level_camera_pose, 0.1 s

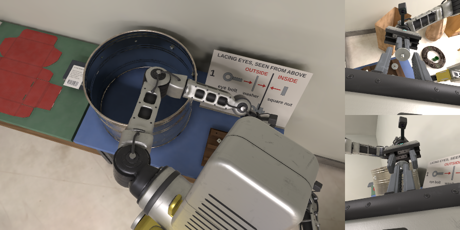R 371 901 240, -60 -50 63, 72 0 69, 6. L 356 887 257, 60 50 -63, -72 0 -69, 43. Base. Camera 1117, 1 91 41, 100 -1 0
R593725310440450563572500569006 L589722314560550437428500431043 B500500500

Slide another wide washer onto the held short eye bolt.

R593725310440450563573500569000 L587720316559551438427501431043
